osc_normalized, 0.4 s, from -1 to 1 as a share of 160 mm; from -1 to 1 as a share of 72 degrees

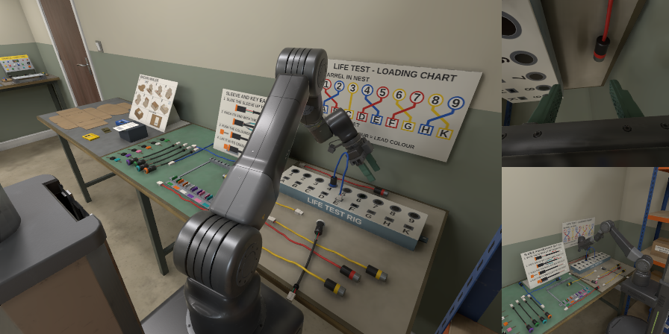R 739 -65 104, 12 -64 -76, 99 12 6, 63. Base. Camera -144 -256 605, 65 56 -51, 64 -76 -2

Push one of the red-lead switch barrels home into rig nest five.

[0.095, 0.073, -0.141, -0.046, -0.005, 0.073, -0.14, 0.000, 0.000, 0.000]
